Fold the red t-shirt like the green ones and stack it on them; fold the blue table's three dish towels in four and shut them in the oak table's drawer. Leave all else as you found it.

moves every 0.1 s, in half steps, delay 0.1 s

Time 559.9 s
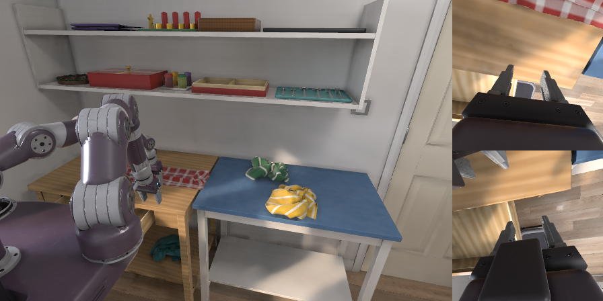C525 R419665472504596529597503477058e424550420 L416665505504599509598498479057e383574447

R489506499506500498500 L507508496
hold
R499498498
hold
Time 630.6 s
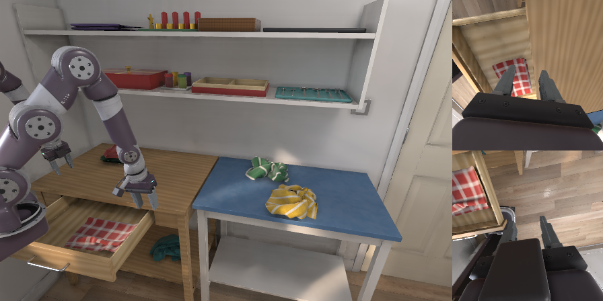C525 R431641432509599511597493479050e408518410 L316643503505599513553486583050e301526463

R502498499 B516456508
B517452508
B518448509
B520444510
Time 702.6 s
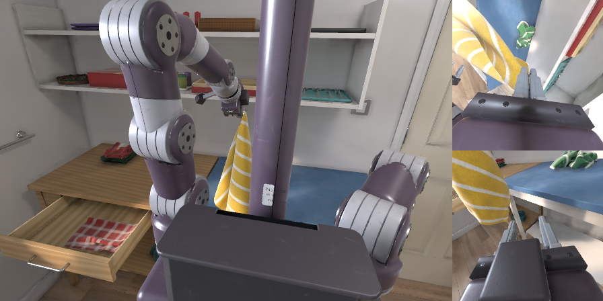C525 R567678423444521581582500557047e610599385 L512559449530564570510424565006e468500348

hold
hold
hold
hold
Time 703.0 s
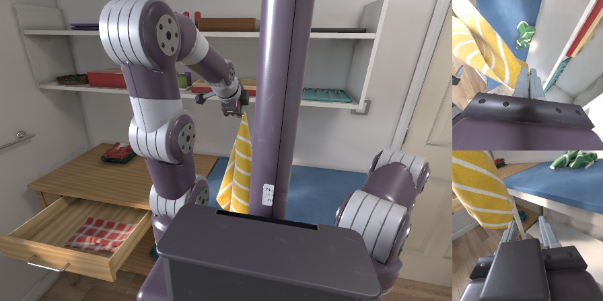C525 R567678423444521581582500557047e610599385 L512559449530564570510425565006e468500348

hold
hold
hold
hold
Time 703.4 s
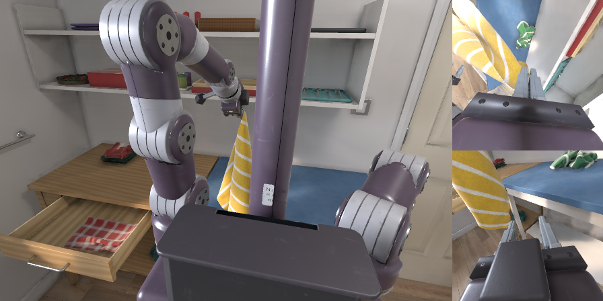C525 R567678423444521581582500557047e610599385 L512559449530564570510425565006e468500348

hold
hold
hold
hold
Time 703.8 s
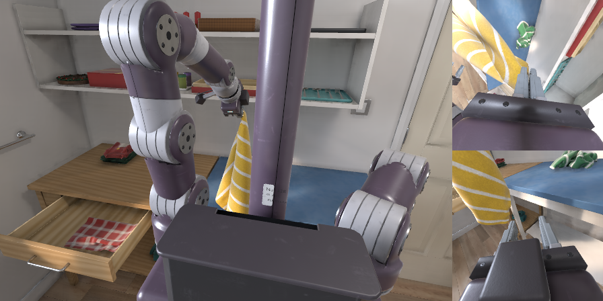C525 R567678423444521581582500557047e610599385 L512559449530564570510425565006e468500348

hold
hold
hold
hold
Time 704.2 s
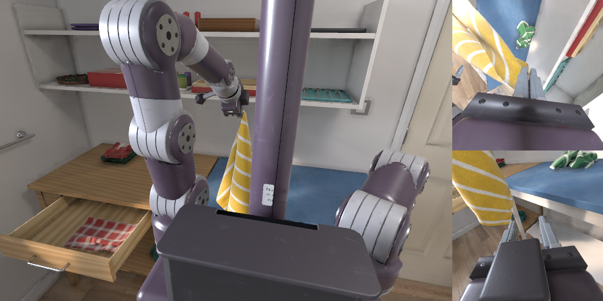C525 R567678423444521581582500557047e610599385 L512559449530564570510425565006e468500348

hold
hold
hold
hold
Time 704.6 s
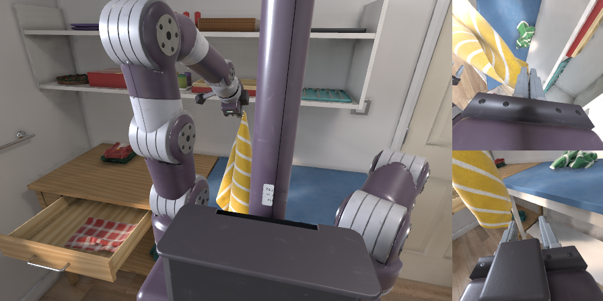C525 R567678423444521581582500557047e610599385 L512559449530564570510425565006e468500348

hold
hold
hold
hold
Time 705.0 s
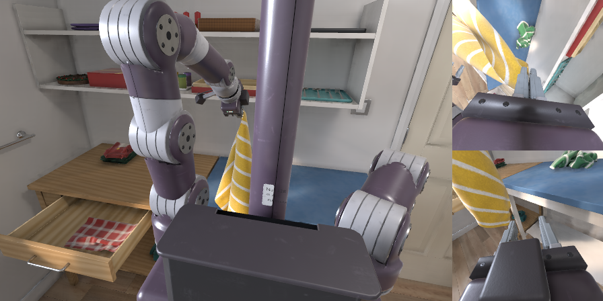C525 R567678423444521581582500557047e610599385 L512559449530564570510425565006e468500348

hold
hold
hold
hold
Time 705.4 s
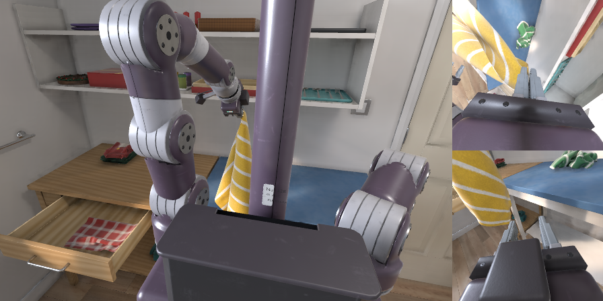C525 R567678423444521581582500557047e610599385 L512559449530564570510425565006e468500348

hold
hold
hold
hold
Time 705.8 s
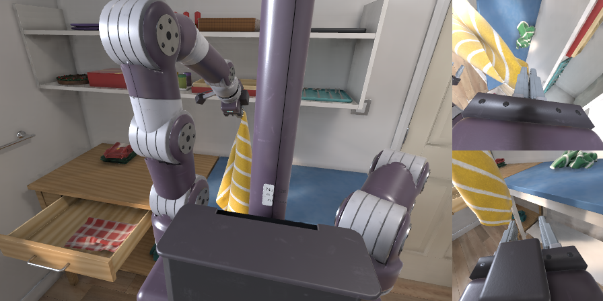C525 R567678423444521581582500557047e610599385 L512559449530564570510425565006e468500348

hold
hold
hold
hold
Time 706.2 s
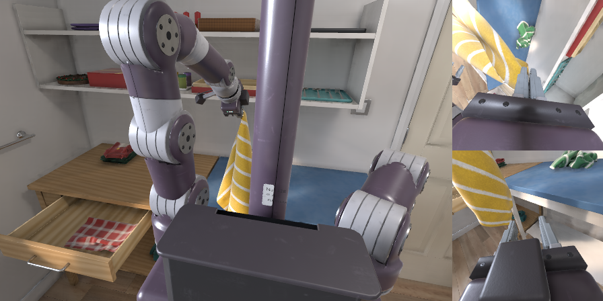C525 R567678423444521581582500557047e610599385 L512559449530564570510425565006e468500348

hold
hold
hold
hold
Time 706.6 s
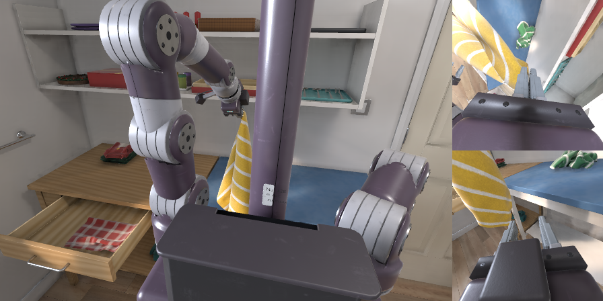C525 R567678423444521581582500557047e610599385 L512559449530564570510425565006e468500348

hold
hold
hold
hold
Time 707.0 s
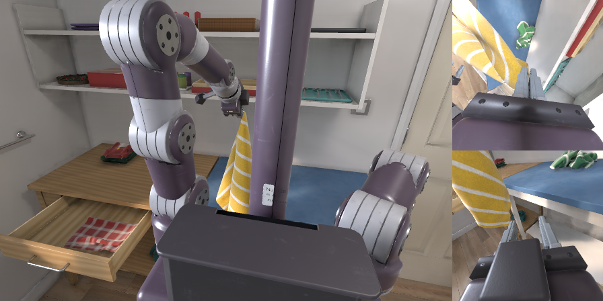C525 R567678423444521581582500557047e610599385 L512559449530564570510425565006e468500348

hold
hold
hold
hold
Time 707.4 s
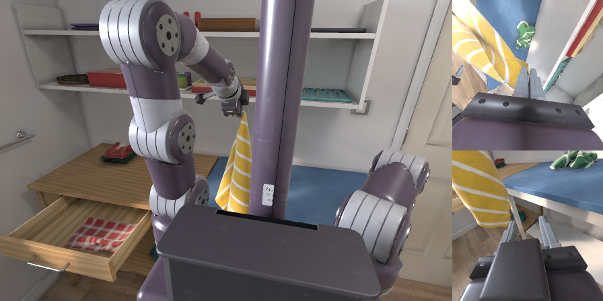C525 R567678423444521581582500557047e610599385 L512559449530564570510425565006e468500348

hold
hold
hold
hold
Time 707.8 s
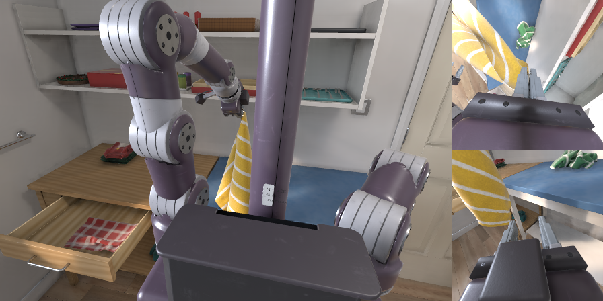C525 R567678423444521581582500557047e610599385 L512559449530564570510425565006e468500348

hold
hold
hold
hold
hold
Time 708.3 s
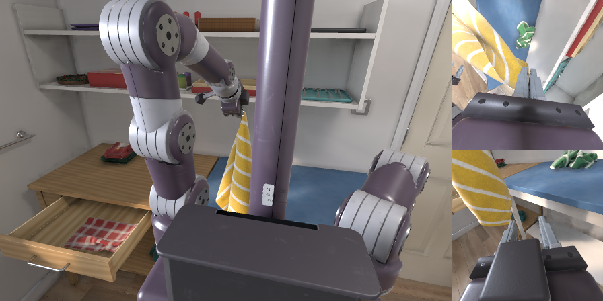C525 R567678423444521581582500557047e610599385 L512559449530564570510425565006e468500348

hold
hold
hold
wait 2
R499500498 L501498497494492489500
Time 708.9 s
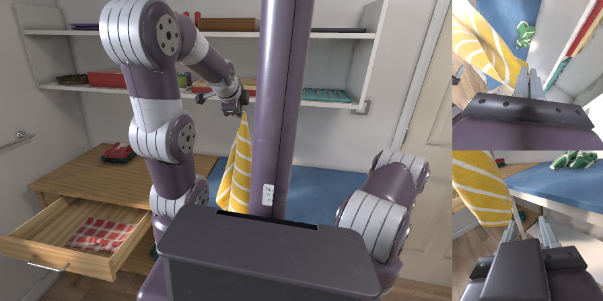C525 R567678423444521581582500557047e610599385 L512559449530564570510425565006e468500348

R501502496 L505496496491482478500
L505496496488478475500
R499500496 L505496496488480476500
R499500496 L505496496488480476500
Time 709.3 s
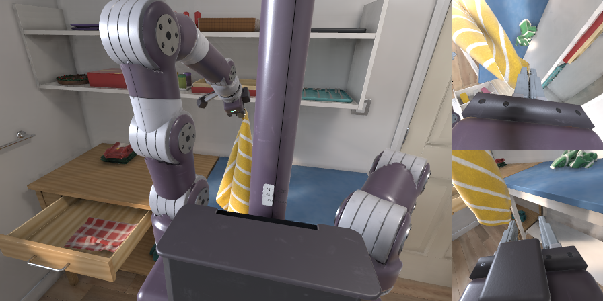C525 R567679422444521581582500557047e610599385 L513558448531565570490429570006e468500348

R499502496 L507496496488480476500
R501502496502500499500 L507496496488480476500
L505496496488478475500
R501500496 L505496496488478475500
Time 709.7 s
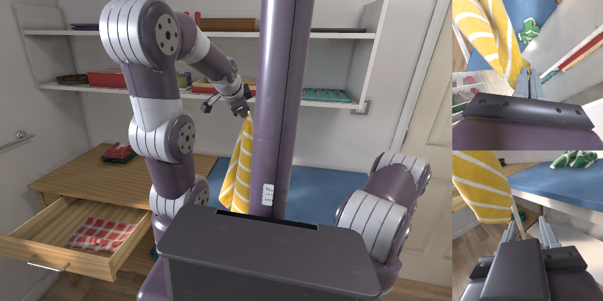C525 R567680422444520581582500557047e610600384 L514558448532565569470438573006e468500349

R499502496 L507496496488480476500
R499502496 L507496496486480477500
L508496498486480477500
R499500496 L506496498488480476500
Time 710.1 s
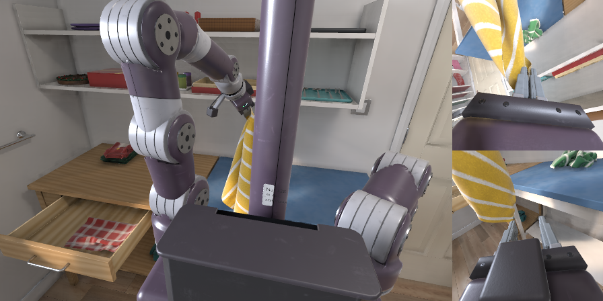C525 R568680421445520581582500557047e611601383 L516557447533566567446455571006e468499349

R499502496501500502500 L505496496488478476500
R501502496 L507496496486478477500
R501502496 L507496496486480477500
L507496496486480477500
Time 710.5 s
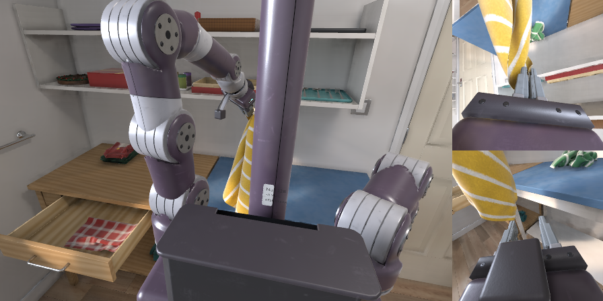C525 R568681420444519581582500557047e611602382 L518556447534567566429472564006e468499350

R499500496 L505496496488478476500
R501502496 L505496496488478476500
R501502496502500499500 L507496496486478475500
R499502496 L507496496486478475500
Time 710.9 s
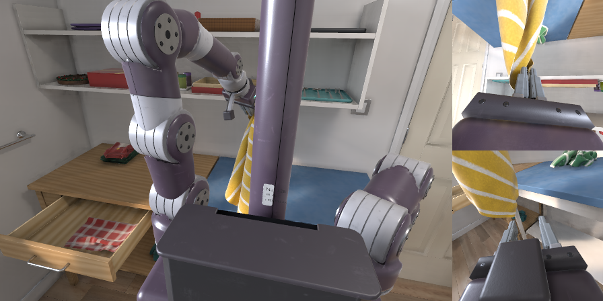C525 R568681420444519581582500557047e611603382 L519556447535567566416492553006e468499350

R499502496 L507496496488478476500
R499500496 L507494496488478476500
R501500496 L507494496486478475500
R501502496 L507496496486478475500
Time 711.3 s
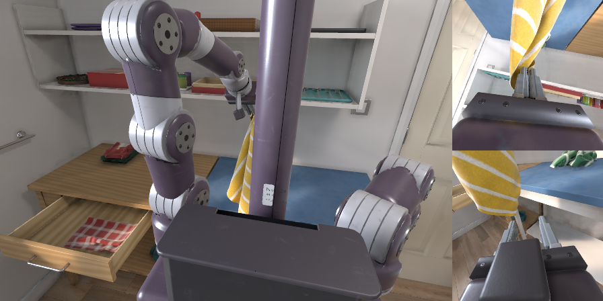C525 R568682419444519581582500557047e612603381 L521555446536567565409510540006e468499351

L507496496486478477500
R499502496501500502500 L507496496486478477500
L508496498488478476500
R501500496 L508496498488478475500
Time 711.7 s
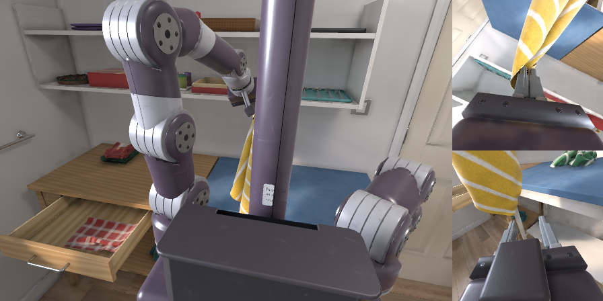C525 R568683418444518581582500557047e612604380 L523555446537567564407532520006e468499351

R500502494 L507496496486478475500
L505496494486478477500
R499502496502500499500 L507494496486478477500
R499502496 L507494496486478475500
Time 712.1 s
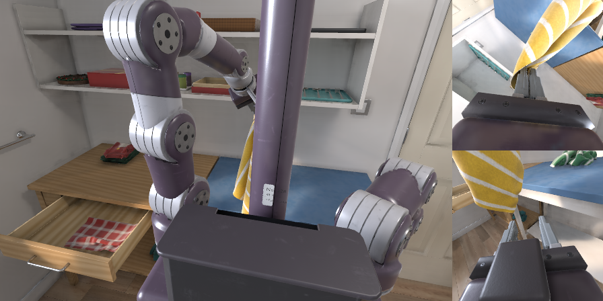C525 R569683418444518581582500557047e612605379 L525554445538567564413550500006e468499352

R499502496 L507496496486480477500
L503496497491488486500
R499498498
hold
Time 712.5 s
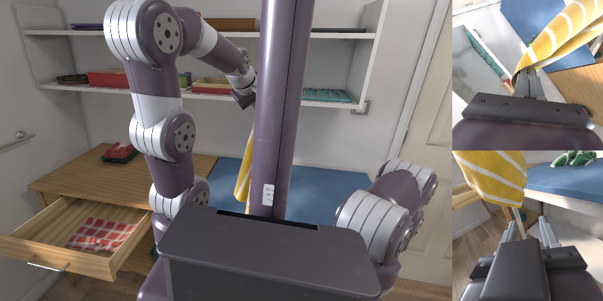C525 R569684417444517581582500557047e612606379 L526553445540567563421560486006e468499352

hold
hold
hold
hold
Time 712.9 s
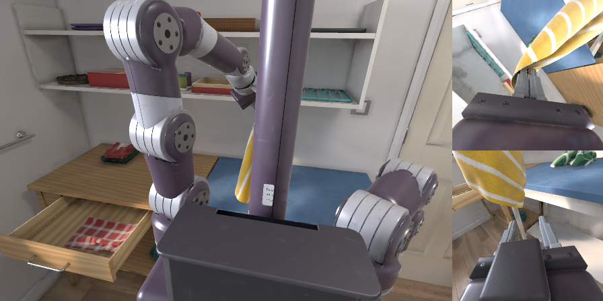C525 R569684417444517581582500557047e613606379 L526553445540567563421560486006e468499352

hold
hold
L497498499500498500500
hold
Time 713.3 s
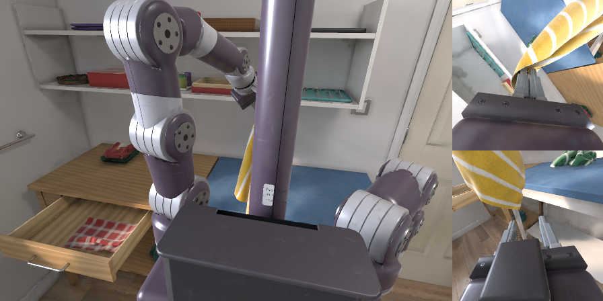C525 R569684417444517581582500557047e613606379 L526553445540567563421560486006e468499352

hold
hold
hold
hold
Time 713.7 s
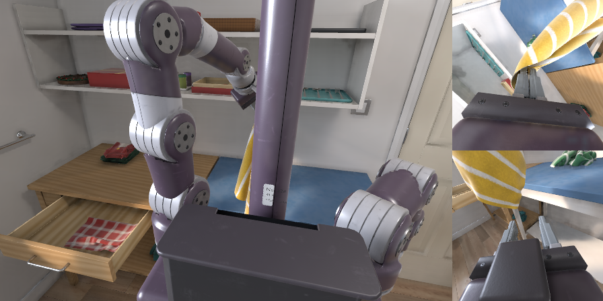C525 R569684417444517581582500557047e613606379 L526553445539567563421560486006e468499352

hold
hold
hold
hold
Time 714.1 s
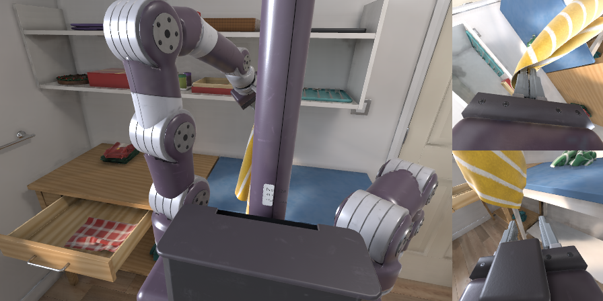C525 R569684417444517581582500557047e613606379 L526553445539567563421560486006e468499352

hold
hold
hold
hold
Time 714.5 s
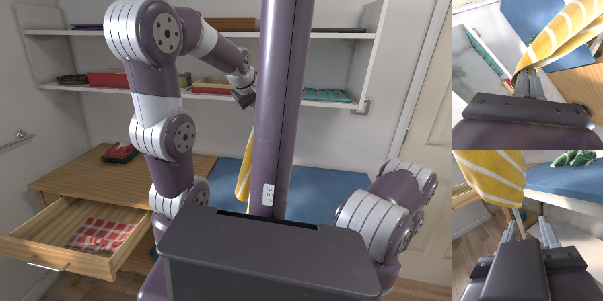C525 R569684417444517581582500557047e613606379 L526553445539567563421560486006e468499352

hold
hold
hold
hold
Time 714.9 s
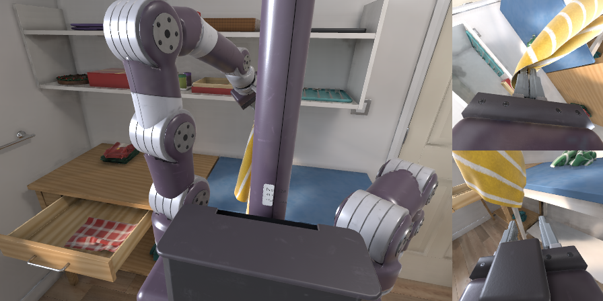C525 R569684417444517581582500557047e613606379 L526553445539567563421560486006e468499352

hold
hold
hold
hold
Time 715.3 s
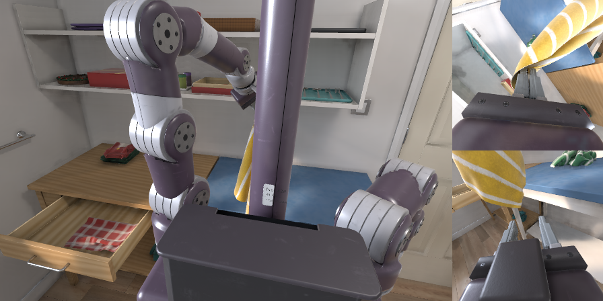C525 R569684417444517581582500557047e613606379 L526553445539567563421560486006e468499352

hold
hold
hold
hold
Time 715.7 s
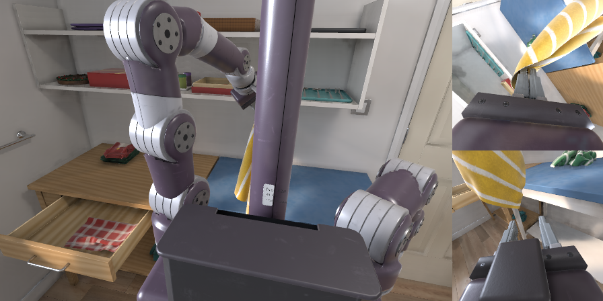C525 R569684417444517581582500557047e613606379 L526553445539567563421560486006e468499352

hold
hold
hold
R499496496 L502498514511500494500
R498492494 L505496530521498487500
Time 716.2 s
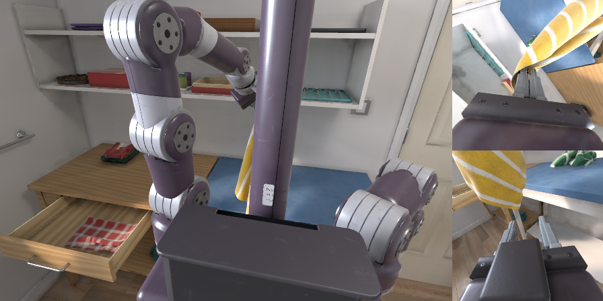C525 R569684417444517581582500557047e613606379 L526553445539567563421560486006e468499352

R496488495 L505496536525496486500
R497488497500502500500 L505496534525496486500
R498490494 L503496530525498486500
R498490494 L500496525525498486500
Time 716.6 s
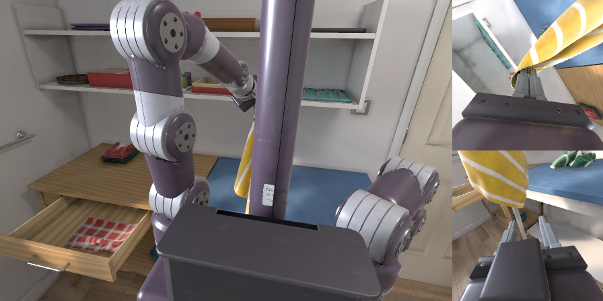C525 R568682416445518581583500556047e613604378 L528553451543554572426567493006e470499355

R496490495 L499496523525496486500
R496490495 L496496520525496486500
R498490494 L494496514525498486500
R498488494500502500500 L494498508525496486500
